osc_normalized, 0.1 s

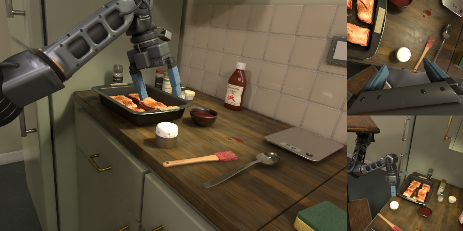R 425 -658 152, 7 -34 -94, -30 -90 30, 94. Camera -198 -756 321, 94 8 -34, 12 -99 10

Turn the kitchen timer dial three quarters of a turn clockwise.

done
